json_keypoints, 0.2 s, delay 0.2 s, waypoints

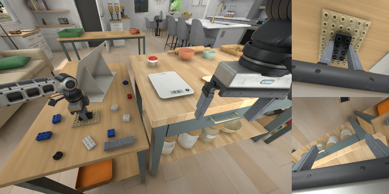R 290 -180 268, 0 0 -100, 0 100 0, 110. L 476 334 25, 0 0 -100, 96 29 0, 30. Base. Camera 124 2 461, 76 2 -65, 3 -100 0
{"right": {"points": [289.9, -180.0, 388.2, 290.0, -244.9, 268.1, 290.0, -114.9, 268.2]}, "left": {"points": [475.8, 334.0, 144.7, 500.4, 341.0, 24.8, 452.1, 326.5, 24.6]}, "base": [0.0, 0.0, 0.000]}

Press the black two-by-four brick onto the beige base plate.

{"right": {"points": [290.5, -179.9, 389.0, 290.5, -244.9, 269.0, 290.5, -114.9, 269.0]}, "left": {"points": [476.1, 334.2, 144.7, 508.6, 343.5, 24.7, 444.1, 324.1, 24.7]}}
